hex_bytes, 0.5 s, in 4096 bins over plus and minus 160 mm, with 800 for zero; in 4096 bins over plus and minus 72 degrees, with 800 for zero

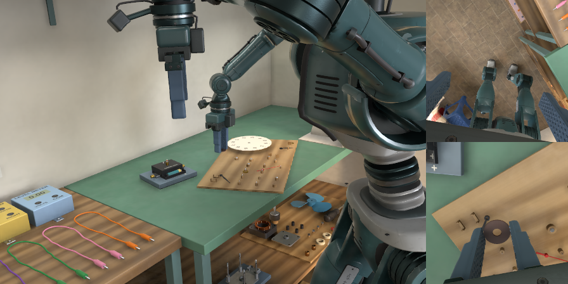R 1 473 1348, -3 100 -3, 53 4 85, 31. L -62 161 694, 0 100 0, -3 0 100, 110. Base. Camera 571, -2 32 95, 100 5 0

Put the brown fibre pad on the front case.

C6754F7F0858825912BD9800800800800800800000800800800
